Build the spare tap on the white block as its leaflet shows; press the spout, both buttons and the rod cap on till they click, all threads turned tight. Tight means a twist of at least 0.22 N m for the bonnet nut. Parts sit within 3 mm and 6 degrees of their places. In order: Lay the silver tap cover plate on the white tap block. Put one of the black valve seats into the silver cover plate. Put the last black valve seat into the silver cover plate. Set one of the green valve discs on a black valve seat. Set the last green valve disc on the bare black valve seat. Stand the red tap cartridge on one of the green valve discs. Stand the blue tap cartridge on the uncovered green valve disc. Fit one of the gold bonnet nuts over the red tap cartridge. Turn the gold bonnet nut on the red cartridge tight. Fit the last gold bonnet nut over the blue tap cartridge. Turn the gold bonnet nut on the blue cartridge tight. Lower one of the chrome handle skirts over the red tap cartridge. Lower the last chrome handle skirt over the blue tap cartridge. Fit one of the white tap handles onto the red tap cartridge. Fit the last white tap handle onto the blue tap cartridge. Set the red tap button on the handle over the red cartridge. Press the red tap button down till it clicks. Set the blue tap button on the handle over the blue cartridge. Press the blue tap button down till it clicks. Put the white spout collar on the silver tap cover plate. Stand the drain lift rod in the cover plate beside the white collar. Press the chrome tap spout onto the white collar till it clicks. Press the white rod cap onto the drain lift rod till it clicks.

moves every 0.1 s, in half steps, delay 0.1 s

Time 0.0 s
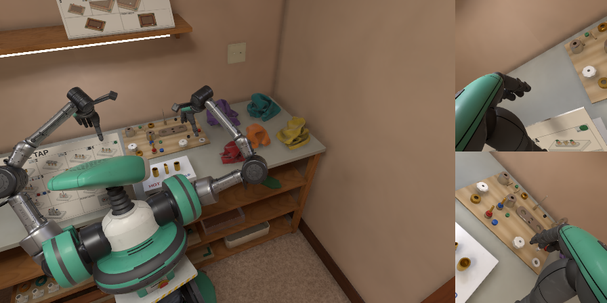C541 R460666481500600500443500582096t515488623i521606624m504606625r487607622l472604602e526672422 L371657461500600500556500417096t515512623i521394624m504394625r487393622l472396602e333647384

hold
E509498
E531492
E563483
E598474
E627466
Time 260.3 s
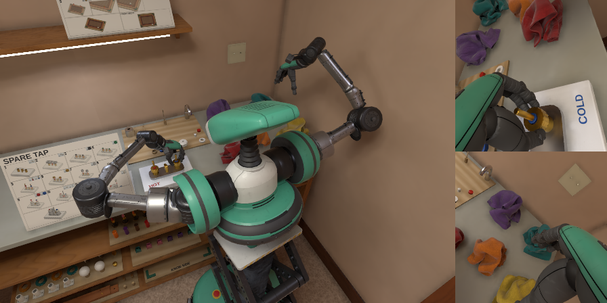C541 R563633511500600500448500586096t515488623i521606624m504606625r487607622l472604602e631642459 L441710474500600500419500441027t515474624i524432625m506432625r490457556l478458551e398660383

L500500500500618500500
L498500499500616500500e526504605
L498500499500612500500e532492597
L500500500499604502500
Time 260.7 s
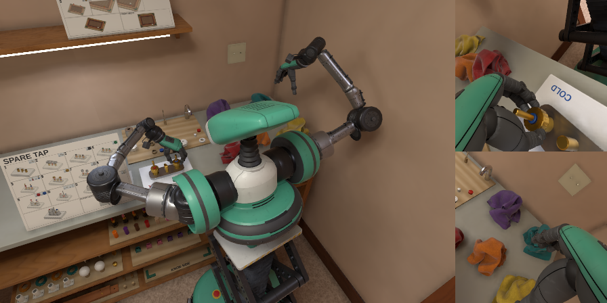C541 R563634511500600500448500586096t515488623i521606624m504606625r487607622l472604602e630642459 L441710474501600501402501517027t516474624i524432625m506432625r490457556l478458551e403662403

L498498499499586502500e534490571
L498500499499564502500
L498500499499536502500
L498498499499514502500
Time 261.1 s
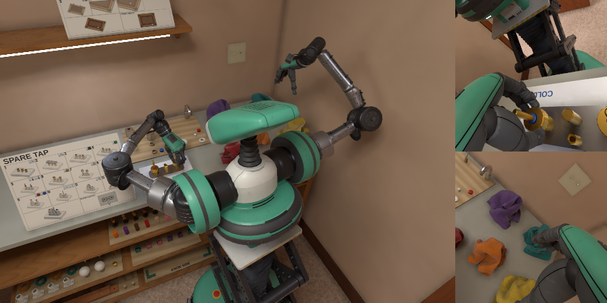C541 R563633511500600500448500586096t515488623i521606624m504606625r487607622l472604602e631641459 L441710474501600501425500566027t515474624i524432625m506432625r490457556l478458551e408661413

hold
hold
L498500499499492502500t500479494i499510497m500510496
L498500499499482502500t500494499i500503499m500503499
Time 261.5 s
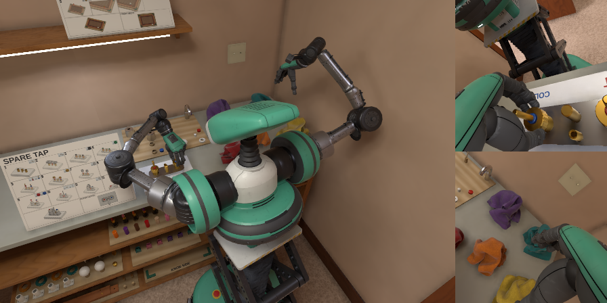C541 R563633511500600500448500586096t515488623i521606624m504606625r487607622l472604602e631642459 L441710474501600500426500568027t515474624i524432625m506432625r490457556l478458551e408661413

L498500499500460500500t500501500i500499500m500499500
L500500500500438500500t501501500i499498500m500499500e476498454
L500500500500410500500t501502500i499498500m500499500
L500500500500390500500t501502500i500498500m500499500
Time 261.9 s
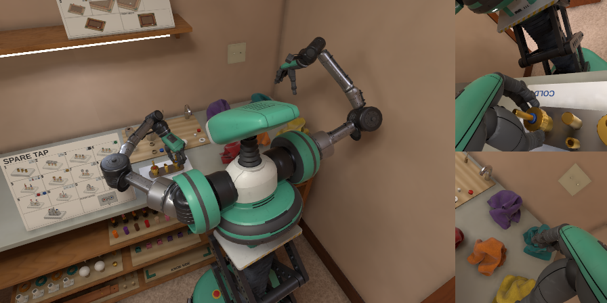C541 R563634511500600500448500586096t515488623i521606624m504606625r487607622l472604602e630642459 L441710474500600500409500541032t514476624i524429625m506430626r490457556l478458551e403661405

L498500499500378500500t501506500i500494500m500495500r500501502l500501501e467494392
L499500497502376501500i500493500m500494500r500502504l500502504
L501498498502380501500i500496500r500503505l501503504
L503500499503384499500i499500500m500499500r500501506l501502505e493484416
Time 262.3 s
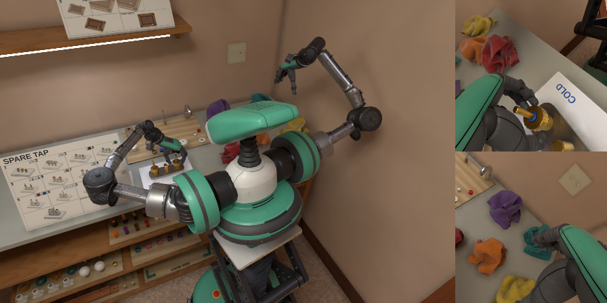C541 R563633511500600500448500586096t515488623i521606624m504606625r487607622l472604602e631642459 L441710474499600500409499460043t515481624i524423625m506424626r490458558l478459553e398660384

L503500499503392499500i500502500
L503498499503400499500r500500504
L503498499500406500500l500500502
L503498499500406500500r500500502
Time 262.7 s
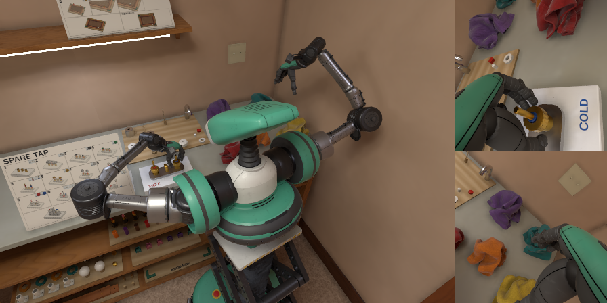C541 R563633511500600500448500586096t515488623i521606624m504606625r487607622l472604602e630642459 L441710474500600500452500412043t515482624i524424625m506424626r490459563l479461557e398657375

L502498501500404500500r500500502l500500502
L502500501502398501500
L502500501501390503500
L502500501499386502500
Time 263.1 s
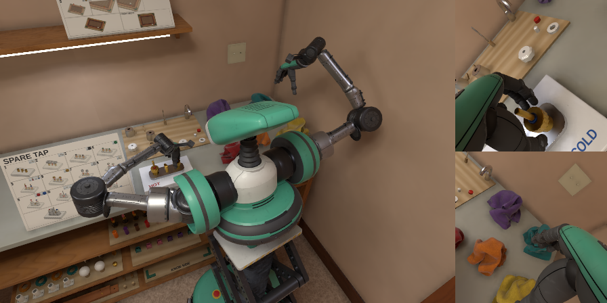C541 R563633511500600500448500586096t515488623i521606624m504606625r487607622l472604602e630642459 L441710474500600500526500403043t515482624i524424625m506424626r490459566l478461559e398654381

L501498503499386502500e522474612
L500498500499396502500
L501498498499414502500
L501500498499440502500
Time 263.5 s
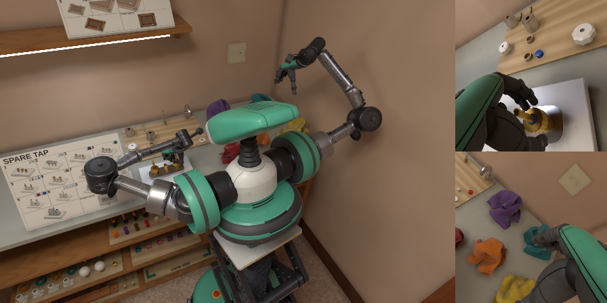C541 R563633511500600500448500586096t515488623i521606624m504606625r487607622l472604602e630642459 L442710474500600501585500447043t515482624i524424625m506424626r490459566l478461559e403651401

L501500498497470501500
hold
hold
hold
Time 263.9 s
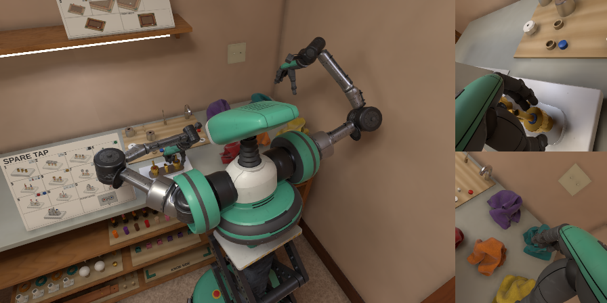C541 R563633511500600500448500586096t515488623i521606624m504606625r487607622l472604602e630642459 L442710474500600500593500464043t515482624i524424625m506424626r490459566l478461559e405651405

L500500500t500495500i500505500m500506500
hold
Lt500495500i500505500m500506499
Lt500495500i500506500m500506499
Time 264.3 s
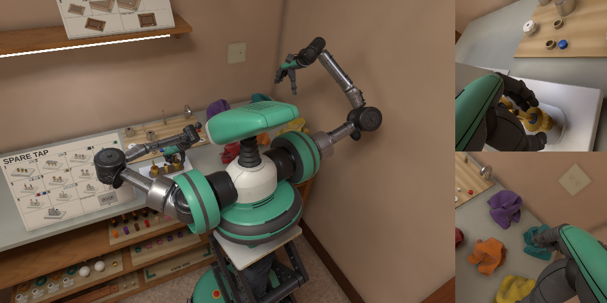C541 R563633511500600500448500586096t515488623i521606624m504606625r487607622l472604602e630642459 L442710474500600500593500464033t515478624i524430626m506430626r490459566l478461559e405651405

Lt500496500i500505500m500501500
Lt500499500i500501500
Lt501490498i499505499m500505498r500500499
Lt502480494i498510497m500511496r500500497l501499498
Lt502479494i498511497
Lt501479494i498512497m500512496r500500497l501499497
L500498500500508500500r500500497
L500498500500528500500r500500497l500500498
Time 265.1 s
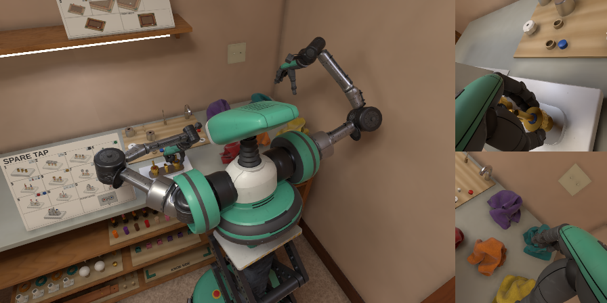C541 R563633511500600500448500586096t515488623i521606624m504606625r487607622l472604602e630642459 L442710474500600500593500463028t515475624i524432626m507431625r490459562l479460556e404651404

L500500500500552500500r500500497l500500498e482494451
L500500500500574500500
L498500499501592498500i499511497r500500497l500499498
L498500499501606498500
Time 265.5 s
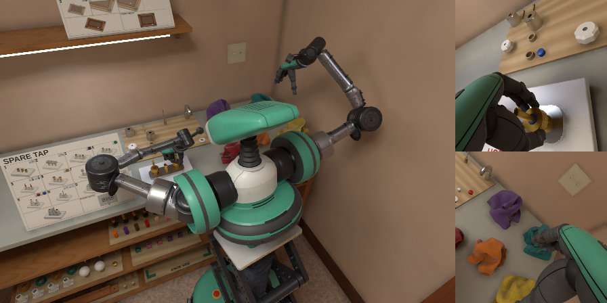C541 R563633511500600500448500586096t515488623i521606624m504606625r487607622l472604602e631642459 L442710474500600499565500424028t515475624i523432625m507432625r490460560l479460554e400652391

L498500499501612498500t501478493i499512497m499512496r500499497l500499498e487520402
L500500500500608500500t501475492i498513496m499513495l500499498
L500500500501604498500t502472491i498514496m499514495
L500500500501598498500t502471489i498515495m500515494r499499499
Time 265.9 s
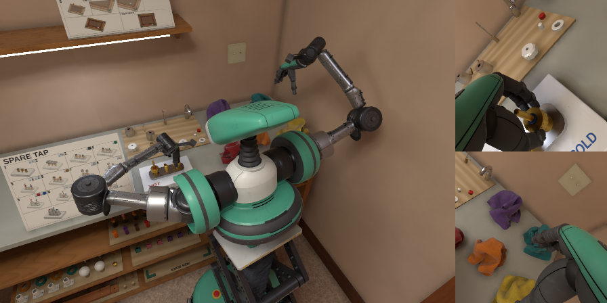C541 R563633511500600500448500586096t515488623i521606624m504606625r487607622l472604602e631642460 L441710474499600499496499400028t515475624i524433625m506432625r490459557l478458551e398656375

L497500501501596498500
L497500501498596499500t502471490r499499499
L499500502498598499500
L500500500498604499500
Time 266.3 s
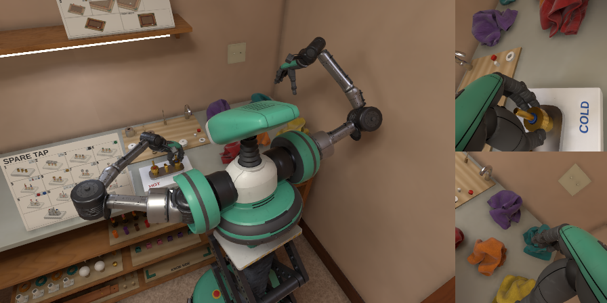C541 R563633511500600500448500586096t515488623i521606624m504606625r487607622l472604602e631642459 L441710474499600500441499419028t516475624i524433625m507432625r490458556l478458551e398658375

L498500499499610497500
L498500499499616497500
L498500499498618499500
L497500501500616500500
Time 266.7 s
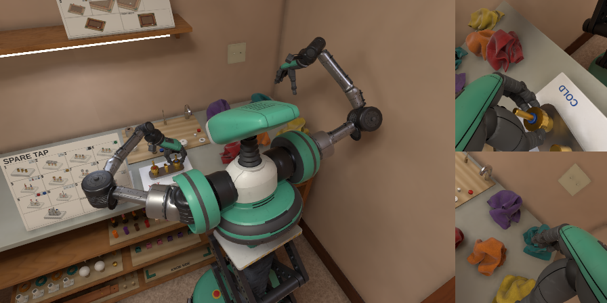C541 R563633511500600500448500586096t515488623i521606624m504606625r487607622l472604602e631642459 L441710474500600500402500482028t516475624i524432625m507432625r490458556l478458551e399662389

L497498501498610499500e534494598
L497498501497600501500
L497498501497582501500e532486565
L498498499499560502500
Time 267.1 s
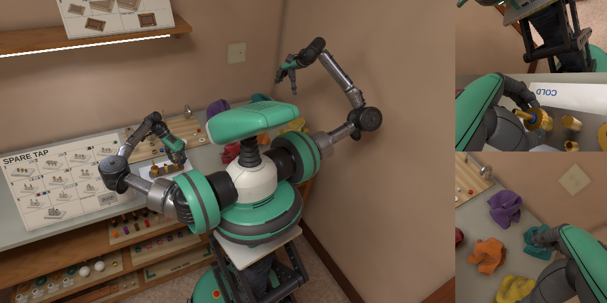C541 R563633511500600500448500586096t515488623i521606624m504606625r487607622l472604602e631642459 L441710474501600501418500557028t516474624i524432625m507431625r490458556l478458551e406662410

L498498499499532502500
hold
Lt501474492i498514497m499514495r500499500
Lt501472490i498515496m499516494
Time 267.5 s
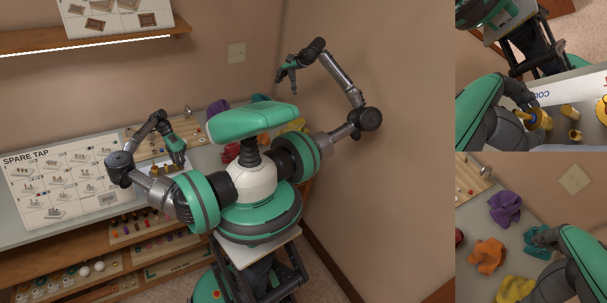C541 R563633511500600500448500586096t515488623i521606624m504606625r487607622l472604602e631642459 L441710474500600501427500568028t516474624i524432625m506431625r490458556l478458551e408661413

L497498501499498502500t500482495i499509498m499510497
L498498499499490502500t500497499i500502499m500502499r500501500
L498498499499476502500t500501500i500499500m501500500
L500500500499454502500t501502500i499499500m501499500
